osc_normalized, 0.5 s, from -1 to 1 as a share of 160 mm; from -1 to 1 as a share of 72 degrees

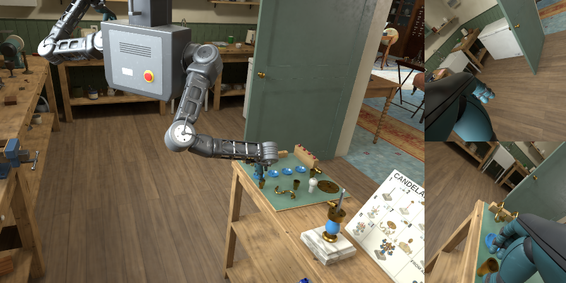R 114 -500 91, 13 -7 -99, 88 47 8, 32, tips 15 24 125, 23 70 125, 6 71 126, -10 40 66. L 325 501 572, 0 0 -100, -100 0 0, 96, tips 15 12 123, 21 -106 124, 4 -106 125, -13 -107 122. Base. Camera -1062 -793 861, 81 37 -46, 44 -89 6

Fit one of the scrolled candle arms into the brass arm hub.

[0.713, 0.281, 0.122, 0.065, 0.062, -0.037, 0.33, 0.000, 0.000, 0.000, 0.000, 0.000, 0.000, 0.000, 0.000, 0.000, 0.000, 0.000, 0.000, 0.000, 0.000, 0.000, 0.000, 0.000, 0.000, -1.00, 0.000, 0.000, 0.000, 0.000, 0.000, 0.000, 0.000, 0.000, 0.000, 0.000, 0.000, 0.000, 0.000, 0.000, 0.000]
